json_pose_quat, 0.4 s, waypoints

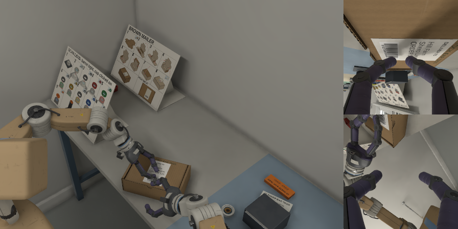R 424 -92 970, 9 86 -51, -74 -28 -61, 59, tips 0 -38 146, 0 38 147. L 558 10 894, 24 -60 -77, 93 37 0, 14, tips 0 16 146, 0 -15 147. Base. Camera -142 -623 1983, 60 47 -65, 61 -79 0
{"right": {"position": [0.424, -0.092, 0.970], "rotation": [0.467, -0.784, 0.374, 0.164], "gripper": 0.059, "thumb": [0.000, -0.038, 0.146], "index": [0.000, 0.038, 0.147]}, "left": {"position": [0.558, 0.010, 0.894], "rotation": [0.282, 0.529, 0.777, -0.192], "gripper": 0.014, "thumb": [0.000, 0.016, 0.146], "index": [0.000, -0.015, 0.147]}, "base": [0.000, 0.000, 0.000]}

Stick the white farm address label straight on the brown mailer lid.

{"right": {"position": [0.417, -0.100, 0.976], "rotation": [0.466, -0.785, 0.372, 0.168], "gripper": 0.060, "thumb": [0.000, -0.039, 0.146]}, "left": {"position": [0.557, 0.009, 0.876], "rotation": [0.281, 0.529, 0.777, -0.194], "gripper": 0.013, "thumb": [0.000, 0.015, 0.146]}}
